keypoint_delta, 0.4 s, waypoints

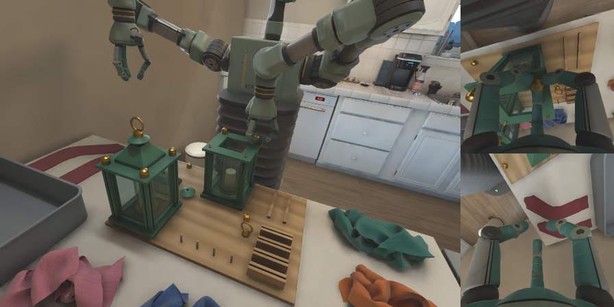R -307 169 753, 0 100 0, -98 0 -22, 34, tips 0 -25 146, 22 13 146, -22 13 146. L 117 323 656, 0 100 0, 100 0 -8, 15, tips 0 16 132, 14 -7 132, -13 -8 132. Base. Camera 530, 5 50 87, 100 -9 0

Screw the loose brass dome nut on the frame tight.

R500500500504500501495500500i500501500m500500500 L500499500506501506495501497t500503500i503499500m497499500 B500500500
